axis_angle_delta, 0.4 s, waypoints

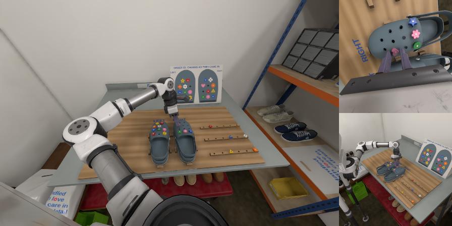R 686 122 108, -11 -32 -94, -93 -31 21, 25. Base. Camera 250 26 570, 71 23 -66, 31 -95 0

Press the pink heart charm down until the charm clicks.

position: 0.0 0.0 0.0; rotation: -0.14 0.04 0.99 0.1; gripper: 0.0
base: 0.0 0.0 0.0
